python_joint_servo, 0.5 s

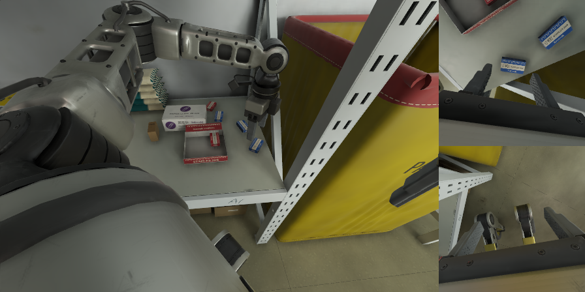R joints 110 33 -83 117 -67 98 -94, 330 -87 728, 0 0 -100, 0 -100 0, 110. L joints 104 54 -109 101 97 -81 147, 450 266 589, 0 0 -100, 98 20 0, 70. Torso joints 46. Base. Head 47 46. Camera 95 59 920, 48 51 -72, 73 -69 0
right.servo_j([1.914, 0.582, -1.447, 2.043, -1.170, 1.711, -1.635])
right.gripper.move(0.110)
left.servo_j([1.820, 0.948, -1.902, 1.766, 1.689, -1.421, 2.561])
left.gripper.move(0.070)
torso.move(0.046)
base.move(0.000, 0.000, 0.000)
head.move(0.814, 0.799)

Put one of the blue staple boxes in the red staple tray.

right.servo_j([1.913, 0.583, -1.447, 2.044, -1.171, 1.710, -1.635])
left.servo_j([1.810, 0.908, -1.932, 1.741, 1.689, -1.381, 2.641])
